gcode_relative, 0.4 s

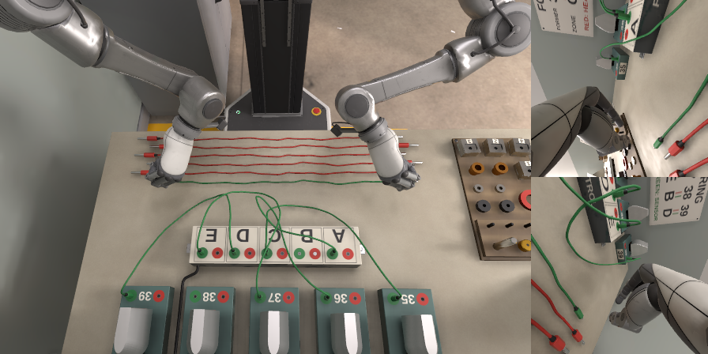R 555 -292 98, 0 -74 -67, 100 2 -3, 8, tips 16 33 134, 17 68 136, 7 47 80, -11 44 71. L 560 317 93, -1 75 -66, -100 -4 -4, 8, tips 16 -33 134, 17 -68 135, 7 -47 81, -11 -43 71. Base. Camera 888 8 844, -40 -4 -92, -1 100 -4

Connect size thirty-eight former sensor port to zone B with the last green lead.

T1 G91 G1 X-16.9 Y-10.2 Z-41.5 A-6.0 B-1.2 C-1.2 S8.1
T2 G91 G1 X-18.3 Y23.0 Z-39.2 A5.4 B1.8 C-1.9 S8.0
